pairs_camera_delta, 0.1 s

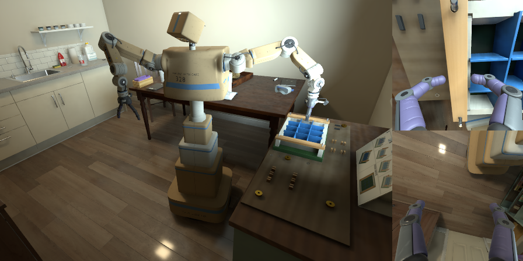R -434 -85 1347, 6 87 50, 96 9 -28, 126, tips 0 -74 146, 0 74 147. L 700 -72 1316, 7 87 49, -54 44 -72, 44, tips 0 32 130, 0 -29 130. Base. Camera 713, -6 -87 -49

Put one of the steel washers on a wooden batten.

R: position x=+0 y=+0 z=+0 | L: position x=+0 y=+0 z=+0 grip=+1 thumb thumb_x=+0 thumb_y=+0 thumb_z=+0 index index_x=+0 index_y=-1 index_z=+0 | base forward=+0 left=+0 turn_left=+0.0
